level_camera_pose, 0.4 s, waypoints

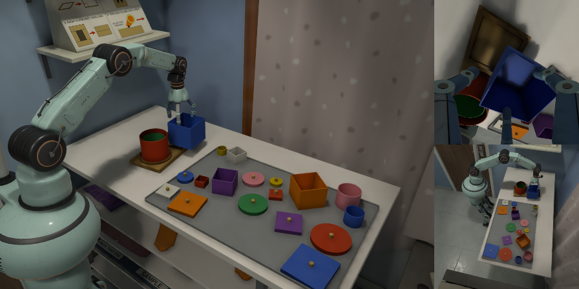R -179 698 1436, 1 100 -1, 86 -1 -51, 103, tips 0 -61 147, 51 30 147, -50 30 147. Base. Camera 862, -1 51 86, 100 2 0
R455674609501600499586499449103t500500500i500500500m500500500 B500500500

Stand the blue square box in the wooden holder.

R441676624502600500587499451131i521503496m478504496
